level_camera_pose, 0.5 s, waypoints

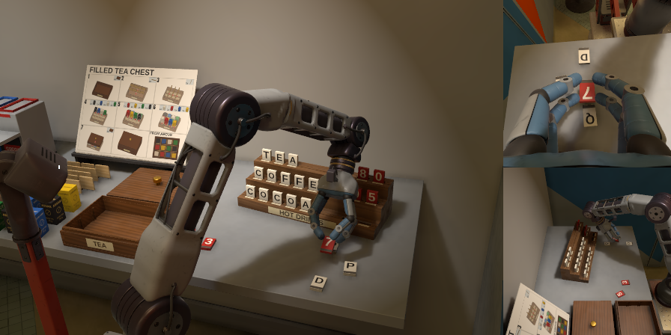R 143 660 977, -27 76 -59, -91 0 41, 14, tips 18 -15 146, 18 15 146, -18 20 147, -18 -20 147. Base. Camera 1510, -2 44 90, 100 6 0
R536665494473576441409500541014t500500500i500500500m500500500r500500500 B500500500

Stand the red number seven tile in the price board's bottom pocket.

R539658500488599488409494541014m500496498r500504499
